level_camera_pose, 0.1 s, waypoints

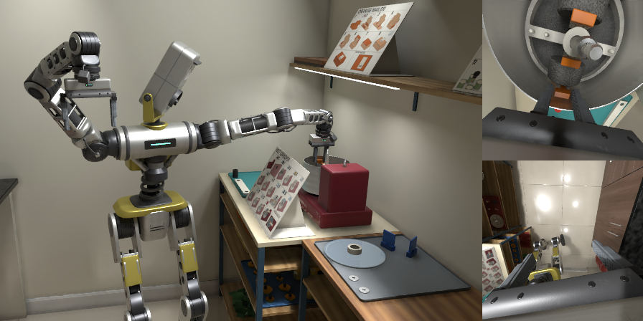R -402 231 1150, 0 100 0, -89 0 -46, 110. L 380 543 1952, -1 99 11, -98 1 -20, 36. Base. Camera 749, 1 27 96, 100 -2 0
R399558537500600500411500454110 L595636738499599511402501480036 B500500500

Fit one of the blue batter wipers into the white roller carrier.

L594622737499599511402501480037
